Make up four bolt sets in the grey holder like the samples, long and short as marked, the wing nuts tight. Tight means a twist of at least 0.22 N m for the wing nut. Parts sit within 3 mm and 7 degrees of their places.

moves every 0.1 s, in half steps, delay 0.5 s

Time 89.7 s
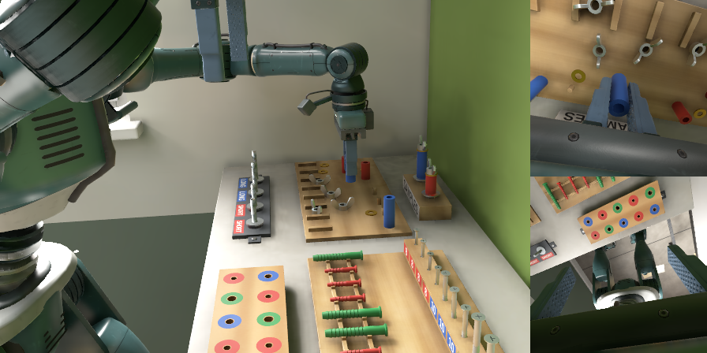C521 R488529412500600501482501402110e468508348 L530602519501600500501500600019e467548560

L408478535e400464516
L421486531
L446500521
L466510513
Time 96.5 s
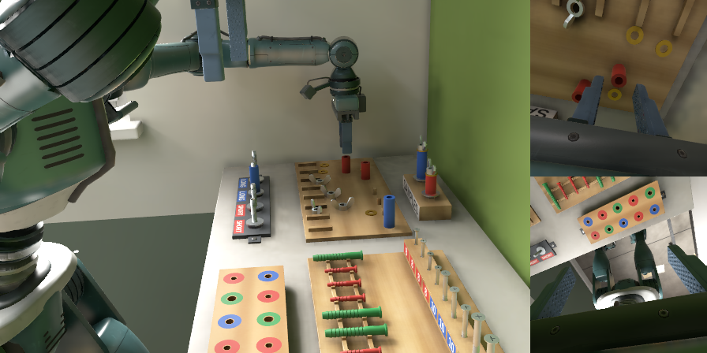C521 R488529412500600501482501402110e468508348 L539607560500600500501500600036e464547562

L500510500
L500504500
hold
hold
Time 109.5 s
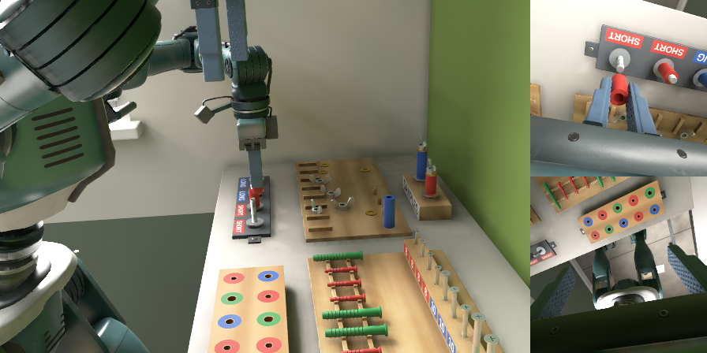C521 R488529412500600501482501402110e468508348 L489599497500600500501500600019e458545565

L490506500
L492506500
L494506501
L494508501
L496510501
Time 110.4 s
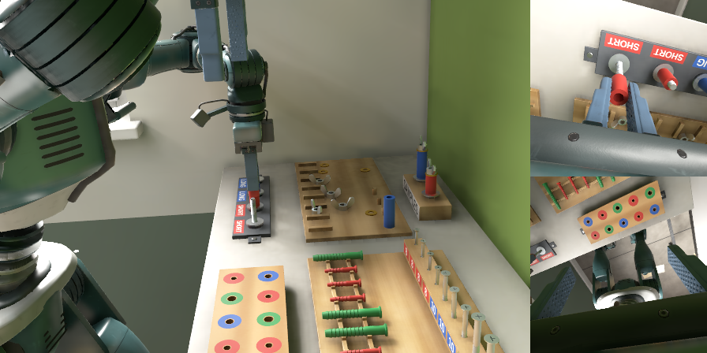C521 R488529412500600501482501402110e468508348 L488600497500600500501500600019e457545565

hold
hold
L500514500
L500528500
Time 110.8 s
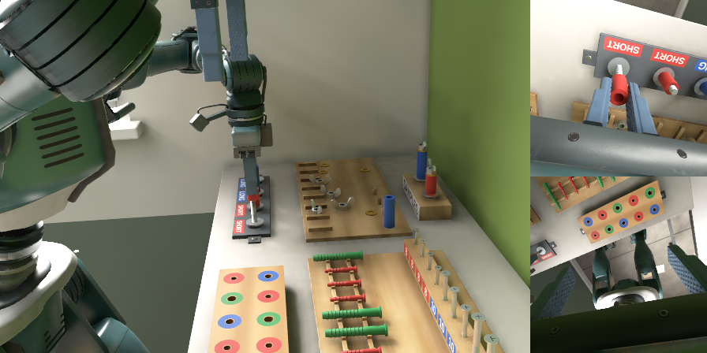C521 R488529412500600501482501402110e468508348 L487602497500600500501500600019e457545566

L500538500
L502542500
L500536500
L500524500
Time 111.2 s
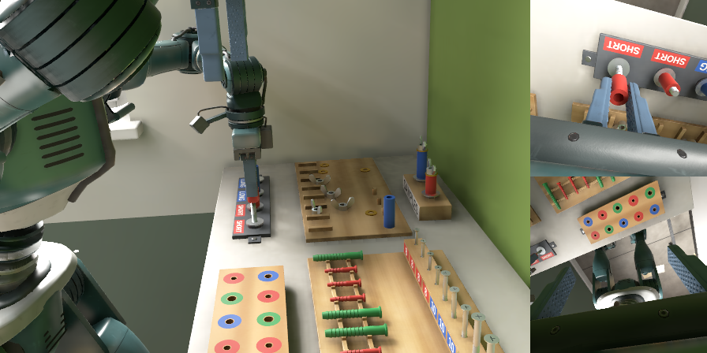C521 R488529412500600501482501402110e468508348 L487603497500600500501500600019e457546565

hold
L500502500
L500500500
hold
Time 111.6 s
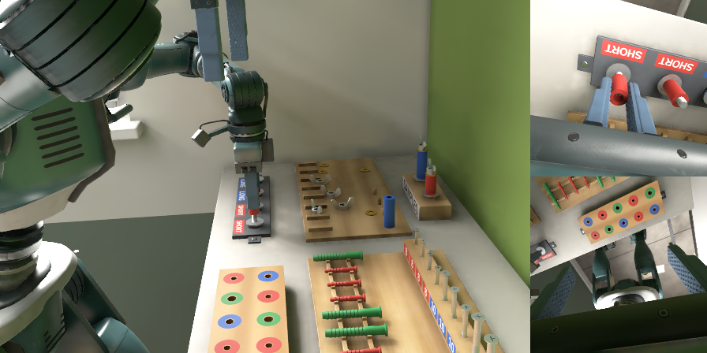C521 R488529412500600501482501402110e468508348 L487612497500600500501500600019e457548565

L500500500500500500517
hold
hold
hold
L500496500
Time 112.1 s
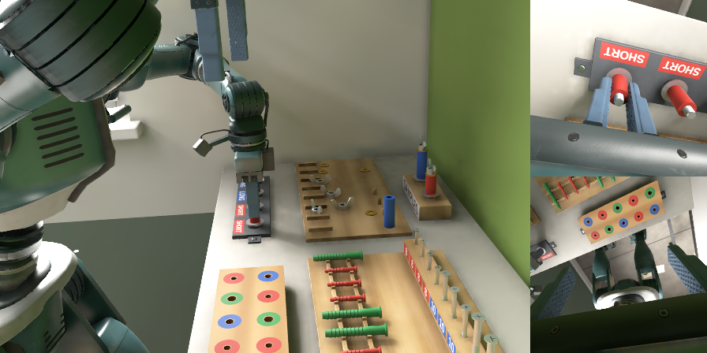C521 R488529412500600501482501402110e468508348 L487614497500600500501500600019e457548565

L500482500
L504466499
L517450498
L534442495
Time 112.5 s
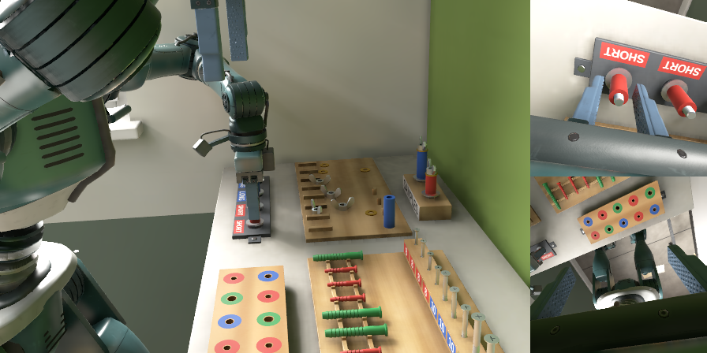C521 R488529412500600501482501402110e468508348 L487614497500600500501500600036e457548565

L559448491
L583462486
L600478484e565512459
L608490484e565508455
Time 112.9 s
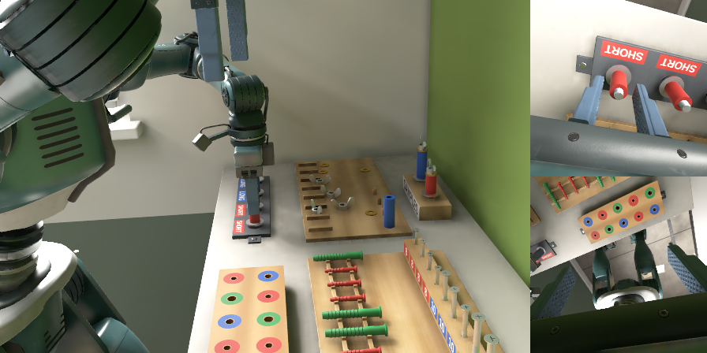C521 R488529412500600501482501402110e468508348 L488609497500600500501500600036e458547565

L610496484
L611500482
L611502482
L608504484
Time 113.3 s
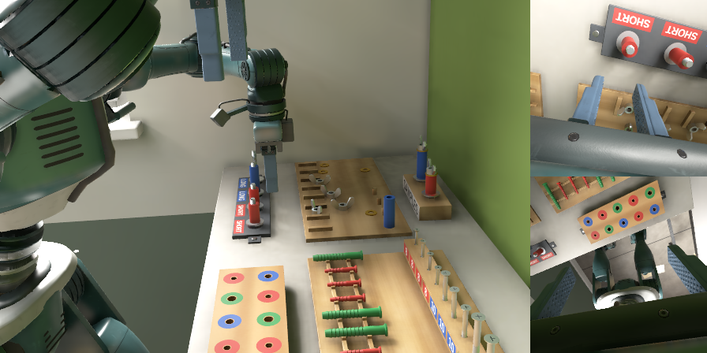C521 R488529412500600501482501402110e468508348 L502599494500600500501500600036e468549559

L600506486
L585510486
L559514491
L536518496
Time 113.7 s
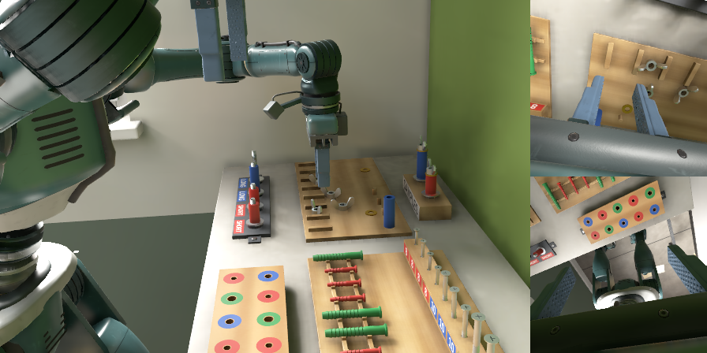C521 R488529412500600501482501402110e468508348 L525598491499600500501500600036e481551548

L516514500
hold
hold
hold
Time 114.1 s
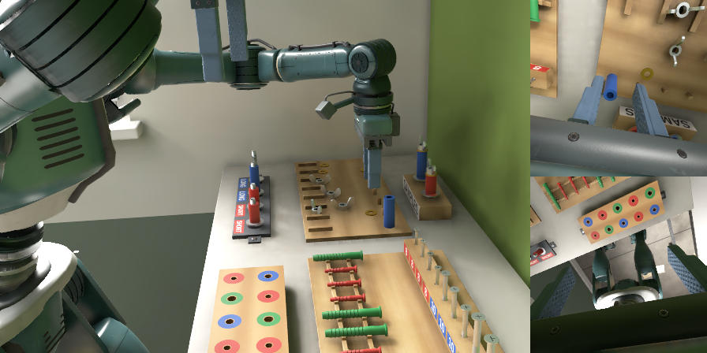C521 R488529412500600501482501402110e468508348 L545600488499600500501500600036e490552537

L502516498
L505534497
L503550497e498512498
L500554498
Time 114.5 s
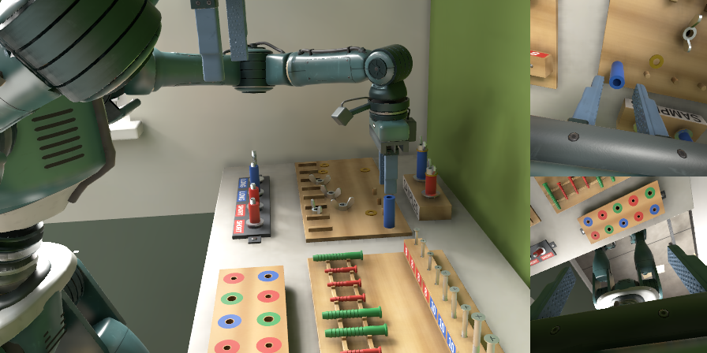C521 R488529412500600501482501402110e468508348 L548602487500600500501500600036e491553536

L500546500
L500534500
L500518500
hold
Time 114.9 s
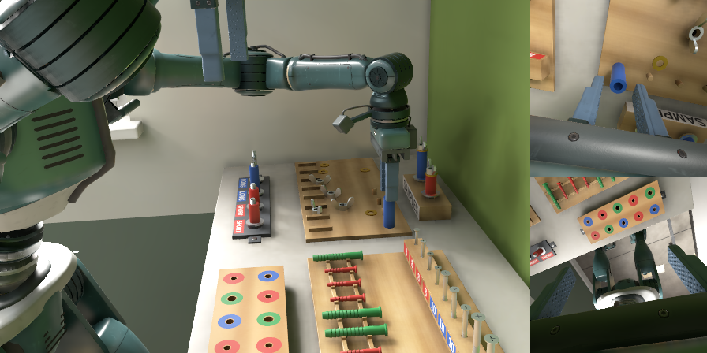C521 R488529412500600501482501402110e468508348 L548608487500600500501500600036e491555535

hold
L500500500500498500464
hold
hold
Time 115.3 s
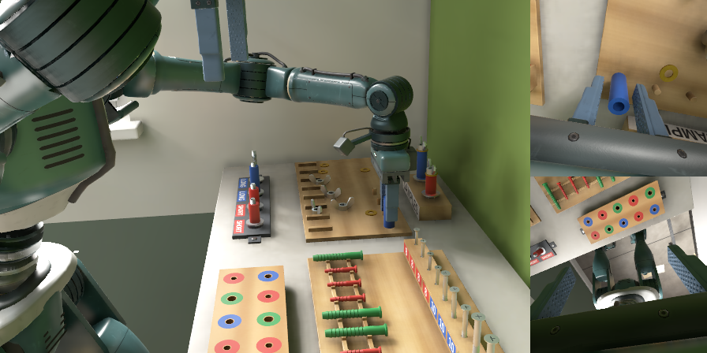C521 R488529412500600501482501402110e468508348 L548616487500600500501500600036e491557535

hold
hold
hold
hold
hold
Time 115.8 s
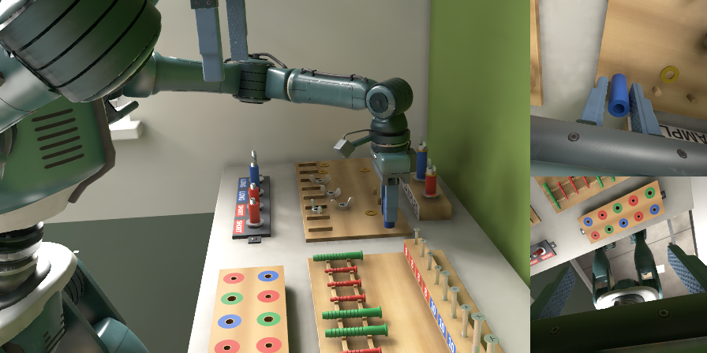C521 R488529412500600501482501402110e468508348 L548616487500600500500500600020e491557535

L500484500
L498468502
L489462512
L478468526
L461472545
L447474560
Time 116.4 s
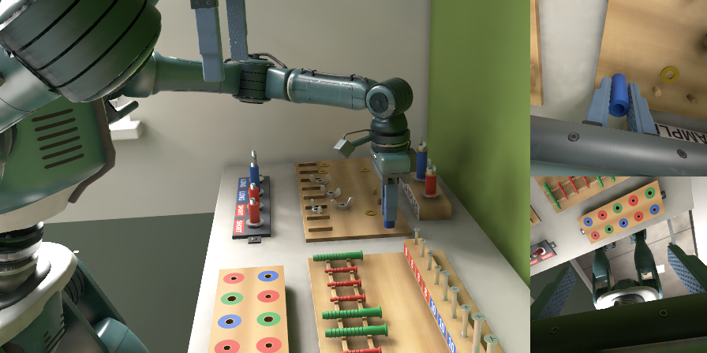C521 R488529412500600501482501402110e468508348 L548615487500600500500500600019e491557535

L437476570
L434478575
L431478577
L431480577
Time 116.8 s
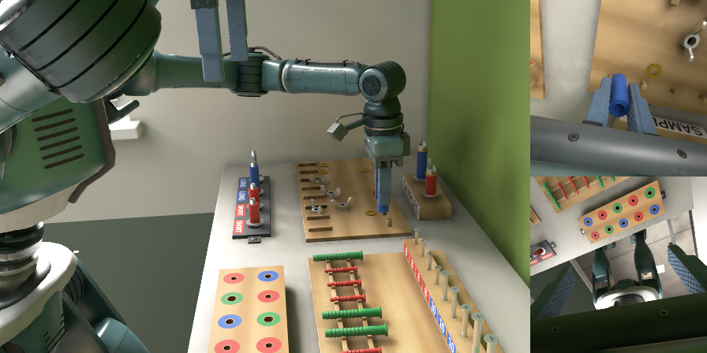C521 R488529412500600501482501402110e468508348 L544607492500600500500500600019e487554541

L431480577
L431480577
L431480577
L434478575
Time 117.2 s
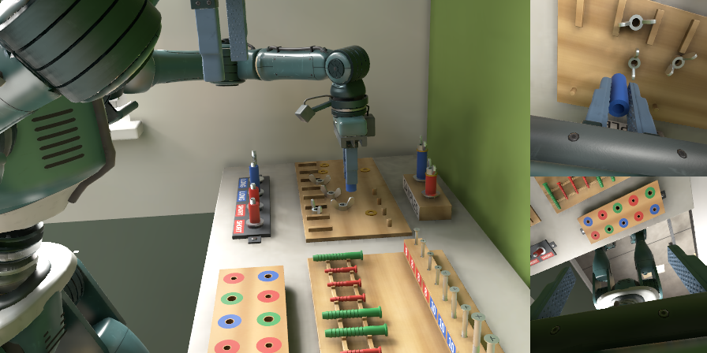C521 R488529412500600501482501402110e468508348 L530602508500600500500500600019e472550556

L432478575
L432480575
L431482577
L434484575e405470505
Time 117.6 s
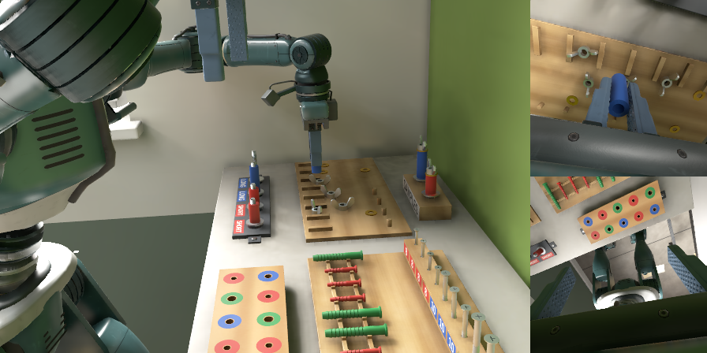C521 R488529412500600501482501402110e468508348 L515598524500600500500500600019e454543567

L442488565
L453494555
L467506538
L483512521
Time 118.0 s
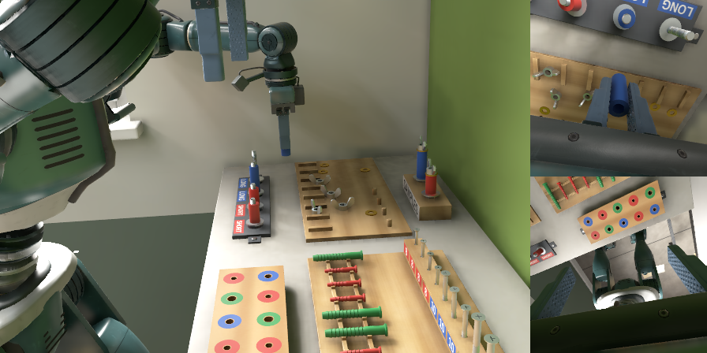C521 R488529412500600501482501402110e468508348 L501593540500600500500500600019e432534572

L492510508
hold
hold
hold
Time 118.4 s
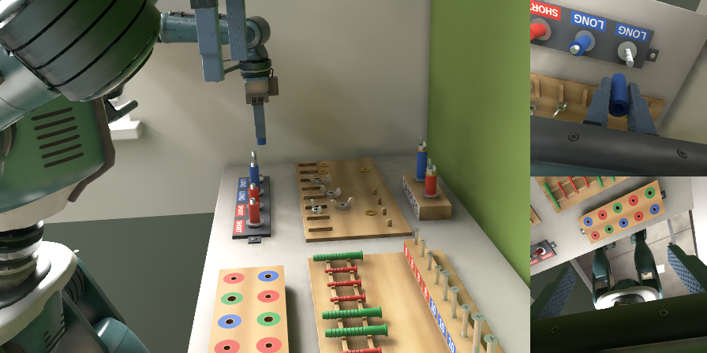C521 R488529412500600501482501402110e468508348 L490592552500600500500500600019e418530571

L500500500
L496502499
L492504500
L492504500
L494506501
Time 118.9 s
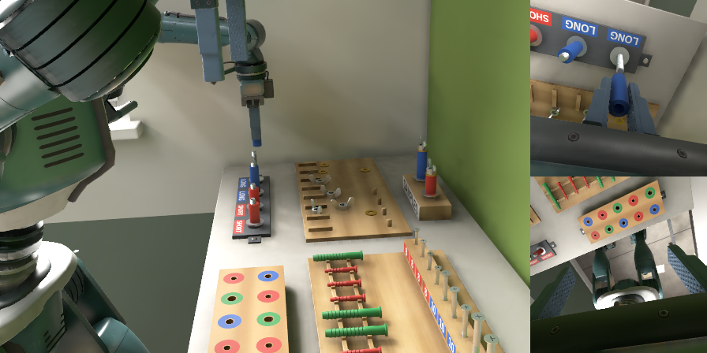C521 R488529412500600501482501402110e468508348 L489593553500600500500500600019e417529571

L494508501
L496510501
L498510500
L500510500
L500508500
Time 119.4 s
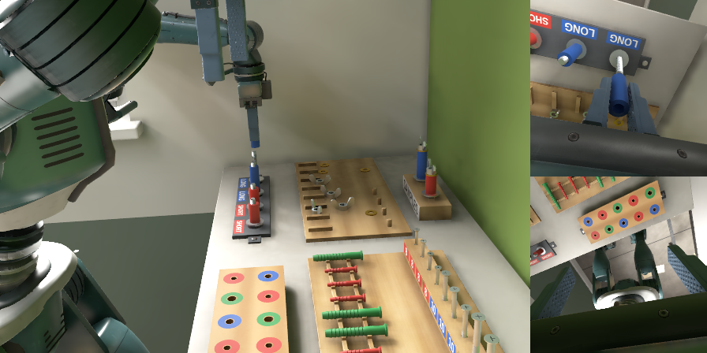C521 R488529412500600501482501402110e468508348 L488594553500600500500500600019e415529571

L500506500
hold
hold
hold
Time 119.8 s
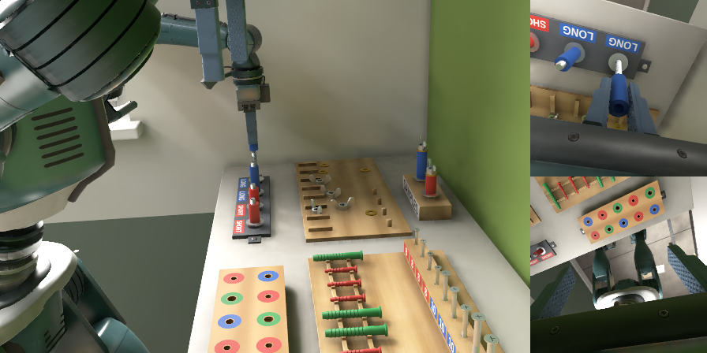C521 R488529412500600501482501402110e468508348 L487596553500600500500500600019e415529570

L500514500
L500528500
L500540500
L500546500
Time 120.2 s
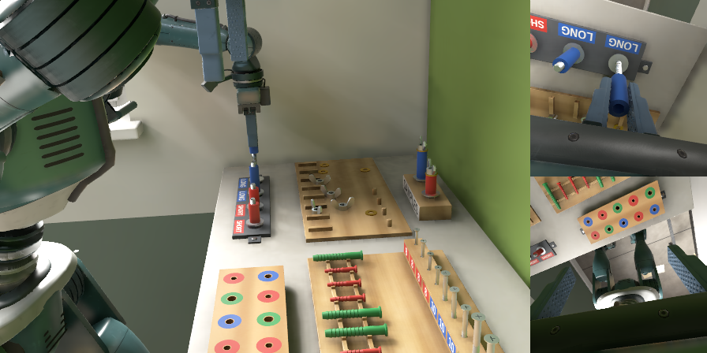C521 R488529412500600501482501402110e468508348 L487597553500600500500500600019e415529571

L500548498
L500544500
L500534500
L500522500
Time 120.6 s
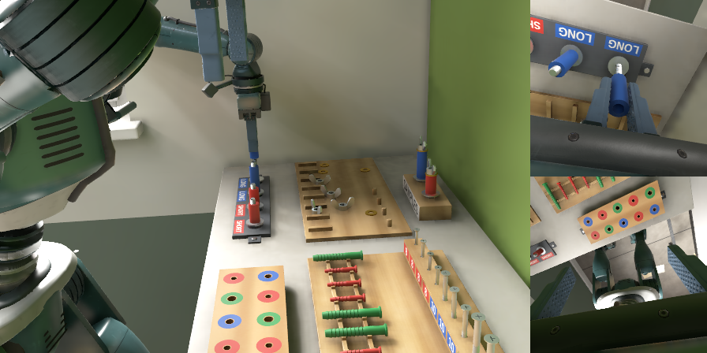C521 R488529412500600501482501402110e468508348 L487602553500600500500500600019e416529571

L500510500
hold
hold
L500500500500500500514
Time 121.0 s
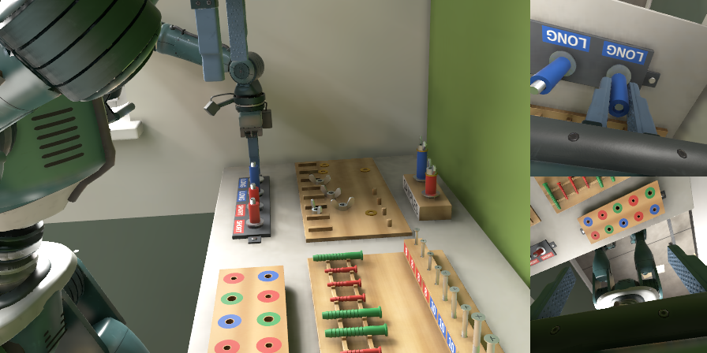C521 R488529412500600501482501402110e468508348 L487611553500600500500500600019e419529571

hold
hold
hold
L500496500
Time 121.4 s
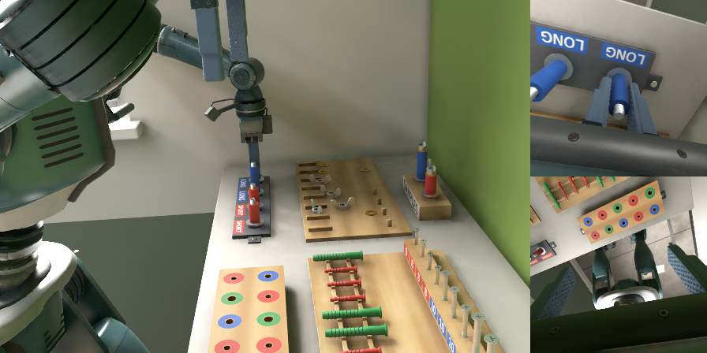C521 R488529412500600501482501402110e468508348 L487613553500600500500500600019e420529571

L500484500
L500468500
L500450500e482502498
L504442501
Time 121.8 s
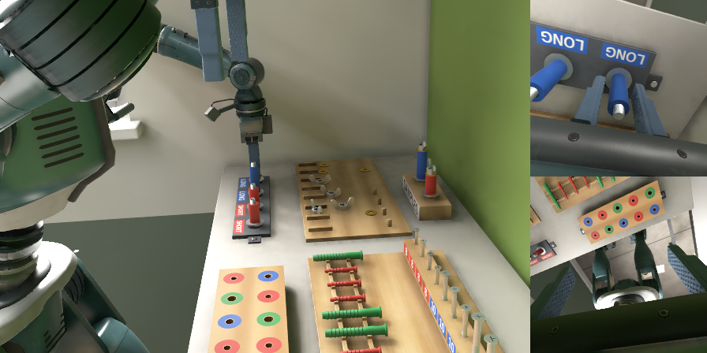C521 R488529412500600501482501402110e468508348 L487613553500600500500500600033e420529571

L518452504500502500500
L535470508500504500500
L557496511500506500500
L574516517500510500500
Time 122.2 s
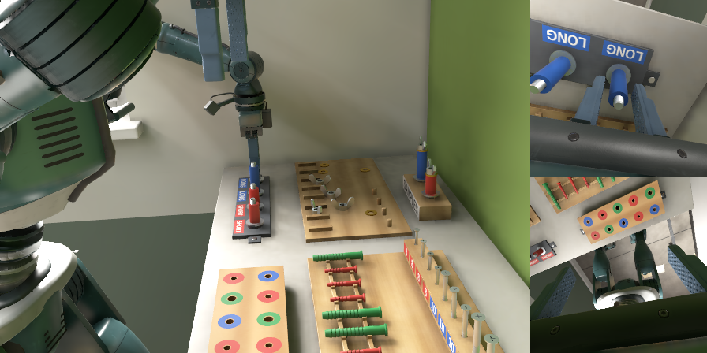C521 R488529412500600501482501402110e468508348 L487606553500600500500500600033e417529571

L586528519500512500500
L592532521500514500500
L592532519500514500500
L590530518500512498500
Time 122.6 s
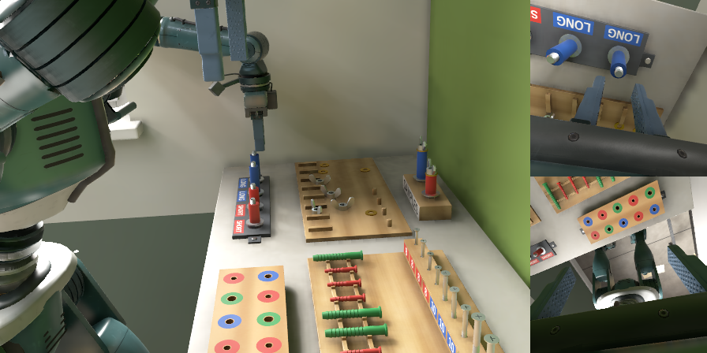C521 R488529412500600501482501402110e468508348 L494600555500600500503500600033e422531571

L576528517502510498500
L559528513
L533526508500504498500
L514524503
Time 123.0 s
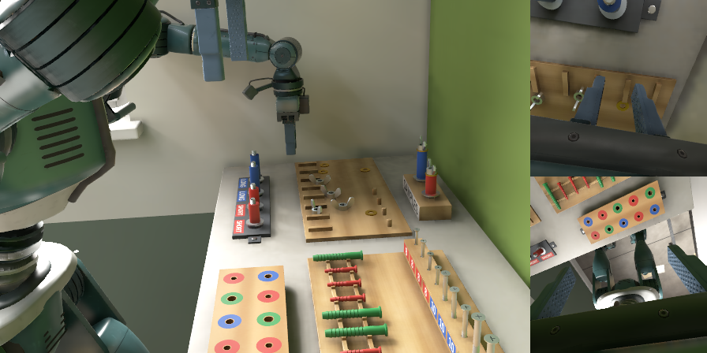C521 R488529412501600501482501402110e468508348 L513606559500600499512501599033e440538571

L502516502
hold
hold
L500498500
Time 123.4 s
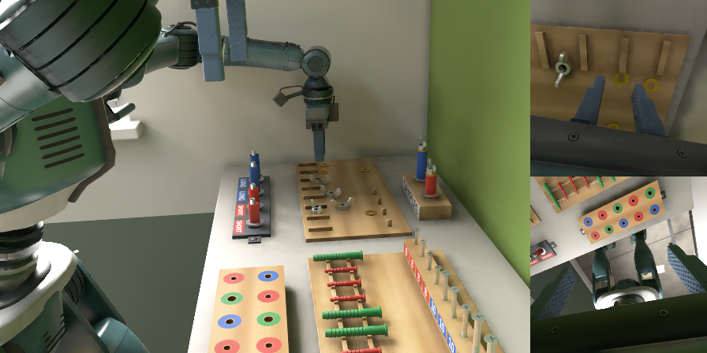C521 R488529412500600501482501402110e468508348 L526612562500600500517500598033e452543568

L500500500
L500504500
L500508500
L500510500
L500512502
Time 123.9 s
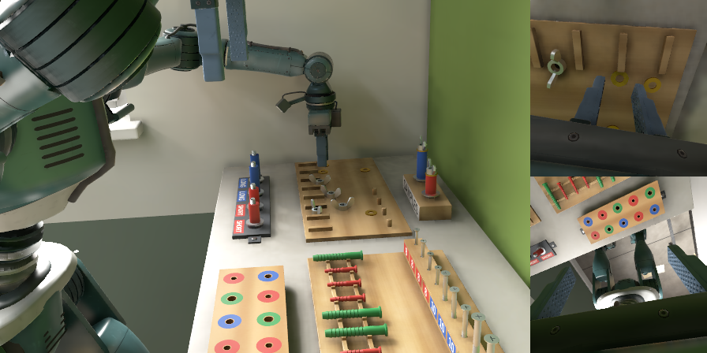C521 R488529412500600501482501402110e468508348 L526614562500600500518500598033e452544568

L500512502
L500510500
L500510500
L500510500
L500510500
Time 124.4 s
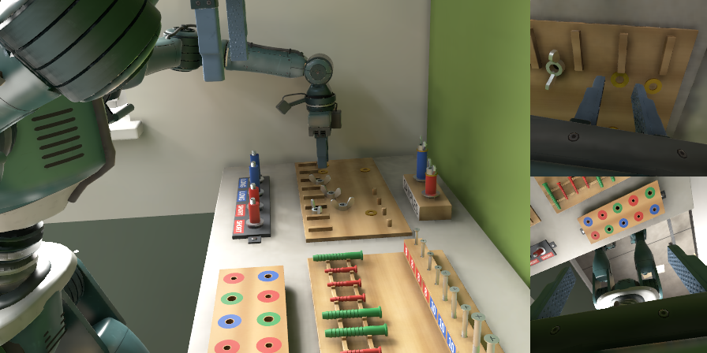C521 R488529412500600501482501402110e468508348 L526616562500600500518500598033e452544567

L500510500
L500512500
L500510500
L500500500
